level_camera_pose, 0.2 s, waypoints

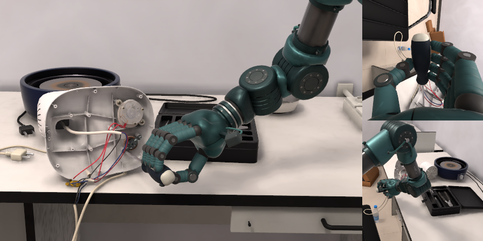R -30 423 952, -77 49 -42, -51 -86 -8, 24, tips 0 -24 145, 35 19 146, 12 19 146, -12 18 146, -35 15 146. Camera 510, 1 33 94, 100 -2 0
R492606488423549458449414492024t500500500i500500500m500500500r500500500l500500500

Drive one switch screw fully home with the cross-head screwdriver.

R492606488418539458459409497009t500528489i500488496m500486494r500489496l500490496
